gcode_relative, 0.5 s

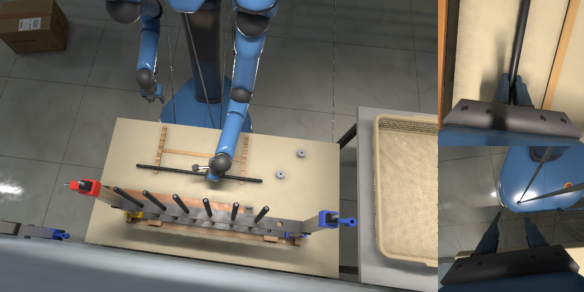R 140 -209 638, -7 0 -100, -8 100 1, 54. L 476 101 620, 0 -28 -96, -100 0 0, 15. Base. Camera 820 217 2010, -33 -6 -94, -13 99 -2

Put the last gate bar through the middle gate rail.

T2 G91 G1 X11.7 Y11.8 Z78.8 A1.5 B-3.9 C-2.5 S0.3
